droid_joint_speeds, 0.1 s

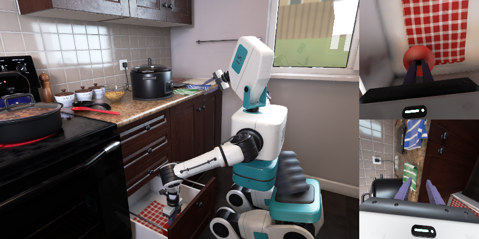R joints 107 78 -57 122 75 -88 -46, 487 -368 942, 87 -6 -49, -49 3 -87, 50. L joints 68 29 -122 80 67 -44 -114, 434 196 255, 8 0 -100, -3 -100 -1, 16. Torso joints 20. Base. Camera -139 1048 1226, 48 -82 -31, -87 -50 -3

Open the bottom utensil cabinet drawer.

[0.00, 0.00, 0.00, 0.00, 0.00, 0.00, 0.00, 0.61, -0.04, 0.00, 0.00, 0.00, -0.06, 0.01, 0.13, 0.65, 0.001, 0.000, 0.000, 0.00]
